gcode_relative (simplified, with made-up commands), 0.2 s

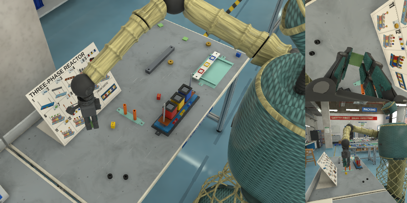R 740 165 172, 1 0 -100, 66 -75 0, 29. Base. Camera 153 737 1253, 29 -57 -77, -89 -46 0

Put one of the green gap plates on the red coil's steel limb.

G91 G1 X-31.1 Y-35.7 Z9.4 A-0.1 B0.0 C4.8 S14.8
